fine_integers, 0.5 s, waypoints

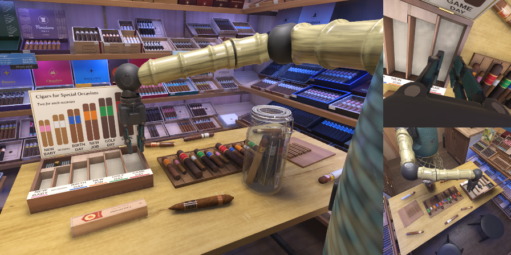R 834 -108 840, 1 -1 -100, -31 -95 1, 25. Base. Camera 156 228 1189, 70 -62 -36, -66 -76 1
83360,-10761,84008,30974,-4842,125,2511,0,0,0

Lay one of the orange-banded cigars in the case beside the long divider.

78251,-19341,82064,31027,-4735,41,2511,-3,-1,-3
